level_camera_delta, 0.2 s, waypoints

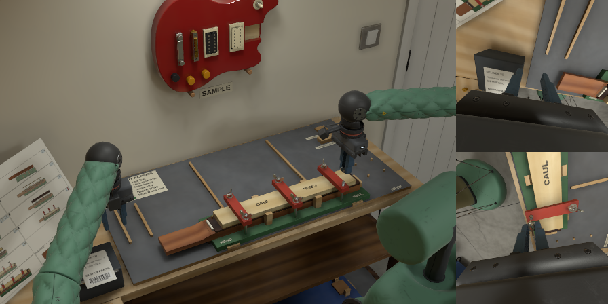R 338 993 1338, 0 100 0, -44 0 90, 13. L -314 1016 1132, 0 100 0, 90 0 43, 38. Base. Camera 1150, -1 57 82, 100 1 0

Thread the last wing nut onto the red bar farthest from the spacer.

R499506498499500500487 L500500500500499500500 B500500501
